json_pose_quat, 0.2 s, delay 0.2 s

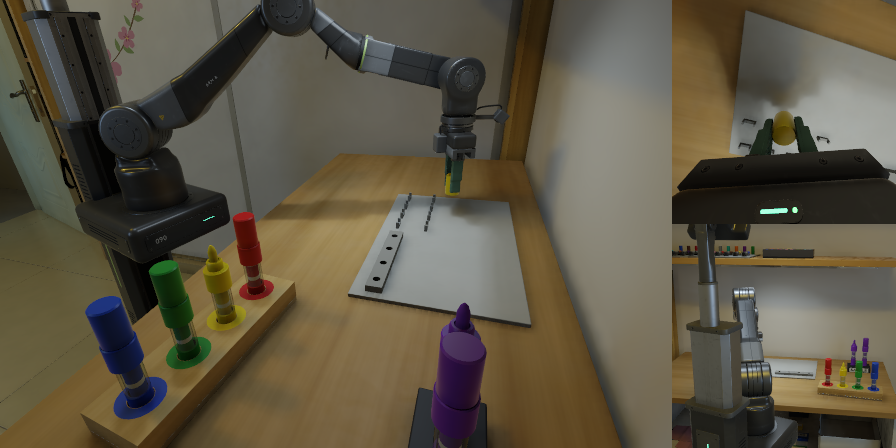R 678 361 78, 1 0 -100, 60 -80 0, 29. Base. Camera 934 -409 370, -55 71 -44, 81 59 -5
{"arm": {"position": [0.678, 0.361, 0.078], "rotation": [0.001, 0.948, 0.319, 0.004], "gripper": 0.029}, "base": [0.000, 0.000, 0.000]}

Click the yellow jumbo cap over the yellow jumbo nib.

{"arm": {"position": [0.658, 0.269, 0.118], "rotation": [0.002, 0.948, 0.319, 0.002], "gripper": 0.018}}
